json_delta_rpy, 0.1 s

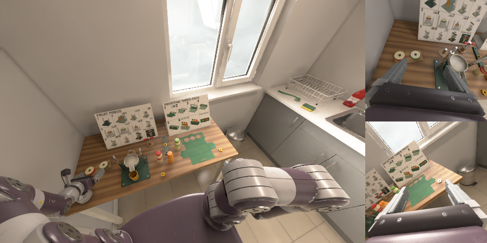R 209 -405 216, 92 -24 -29, -33 -90 -29, 94. L 436 343 203, 79 -11 -60, -13 -99 1, 94. Base. Camera 17 -28 870, 67 -24 -71, -34 -94 0

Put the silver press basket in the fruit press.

{"right": {"position": {"x": -0.1, "y": 0.5, "z": 0.2}}, "left": {"position": {"x": -6.3, "y": 24.1, "z": -10.4}, "rotation": {"roll": 0.1, "pitch": 0.2, "yaw": 2.2}}}
